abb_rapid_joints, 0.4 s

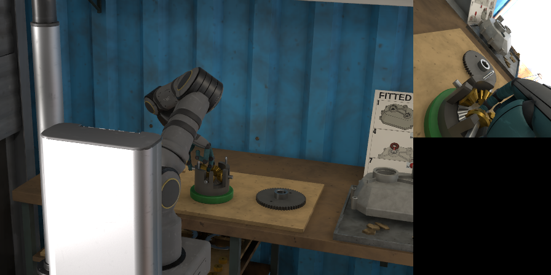R joints 18 47 55 88 112 -96 -42, 502 43 90, 0 -5 -100, 2 -100 5, 25, tips 13 13 105, 13 64 105, 6 38 53. Torso joints 535. Base. Camera -1179 -529 760, 90 30 -31, 32 -95 2
MoveAbsJ [18.3,46.7,55.2,88.2,111.8,-95.8,-41.8], vmax, fine, tool0;
g_MoveTo 25.2;
Set_thumb [13.4,13.2,104.6];
Set_index [12.9,63.8,105.0];
Set_middle [5.7,38.1,52.8];
Set_torso [535.4];
Set_base [0.0,0.0,0.0];

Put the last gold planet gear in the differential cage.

MoveAbsJ [18.2,47.7,54.8,88.6,111.1,-95.0,-40.9], vmax, fine, tool0;
g_MoveTo 10.0;
Set_thumb [14.0,24.7,102.5];
Set_index [14.0,52.8,103.2];
Set_middle [5.7,38.2,52.8];
Set_base [0.1,-0.2,0.0];
